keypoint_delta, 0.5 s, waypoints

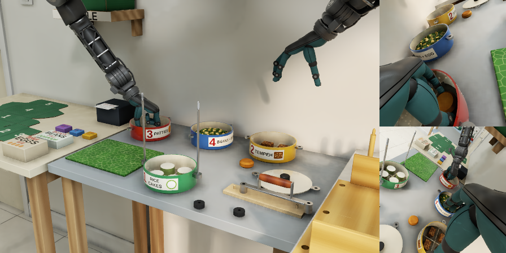R 296 252 1127, 0 100 0, -85 0 52, 96, tips 15 -12 123, 21 106 124, 4 106 125, -13 107 122. L -150 506 1405, 1 99 -14, -100 2 6, 24, tips 15 -20 125, 15 -74 125, 7 -44 68, -10 -42 61. Base. Camera 1294, 0 33 95, 100 0 0

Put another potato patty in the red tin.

Rt500500500 L500499500495500500505500500t500503500i500497500m500500500r500500500 B500500500
